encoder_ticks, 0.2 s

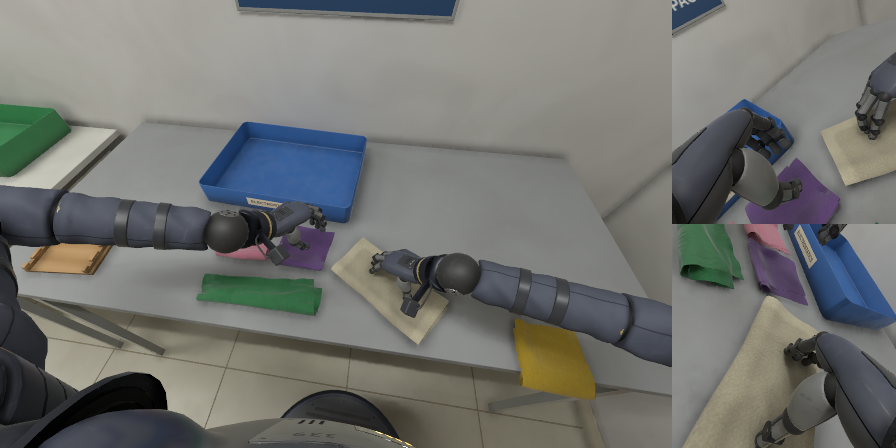R joints 55 44 -91 112 37 -42 31, 439 -67 19, 1 1 -100, 63 78 1, 96, tips 14 -11 123, 21 104 125, 4 106 125, -13 105 122, -28 103 103. L joints 79 60 -113 124 5 -31 89, 480 131 122, 19 -29 -94, -85 43 -31, 39, tips 15 -20 124, 21 -74 125, 4 -74 125, -13 -75 122, -28 -77 109. Torso joints 790. Base. Head 10 52. Camera 124 13 644, 61 11 -79, 17 -98 0
2672,2548,1011,3319,2472,1567,2405,96,14,-11,123,21,104,125,4,106,125,-13,105,122,-28,103,103,2948,2735,765,3454,2106,1699,3060,39,15,-20,124,21,-74,125,4,-74,125,-13,-75,122,-28,-77,109,790,0,0,2048,2162,2641

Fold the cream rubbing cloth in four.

2617,2531,1052,3345,2374,1487,2528,96,16,-10,123,21,103,125,4,105,125,-13,105,122,-28,103,103,2949,2734,765,3453,2107,1699,3060,40,15,-20,124,21,-74,125,4,-74,125,-13,-75,122,-28,-77,109,790,0,0,2048,2163,2640
